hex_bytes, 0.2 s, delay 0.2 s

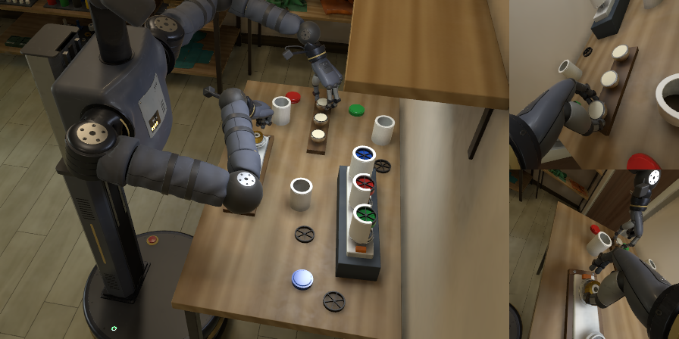R 4 1011 1165, 5 100 6, 59 -8 81, 47, tips 12 12 124, 24 74 125, 6 75 125, -10 42 56, -22 42 51. L 224 1027 1320, 1 100 -1, -62 2 79, 38, tips 15 -20 124, 23 -73 125, 6 -73 125, -10 -43 56, -22 -42 51. Base. Camera 1075, 0 71 70, 100 0 0

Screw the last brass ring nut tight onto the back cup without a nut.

74082F8087FF82A6259D97F881F802800800800800800800800800800800800800800800800800800800C07800800800800800800800800800800800800800800800800800800
